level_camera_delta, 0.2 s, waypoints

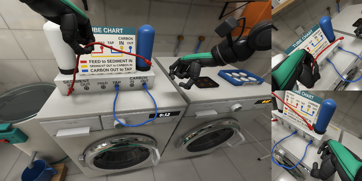R 156 203 307, -32 94 -12, -37 0 93, 17, tips 17 25 107, 17 69 107, 7 43 75, -10 40 66, -22 39 60. L -124 109 286, 18 98 -2, -14 0 -99, 0, tips 16 -40 106, 19 -50 108, 6 -45 63, -10 -43 56, -22 -42 51. Base. Camera 320, 4 62 78, 100 -6 0

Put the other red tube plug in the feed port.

R492485508500500499501t500499499i500500500m500500499r500500500l501500498 L500499500500501500501t502494497i502507495m500500501r500500500l500500500 B500500500
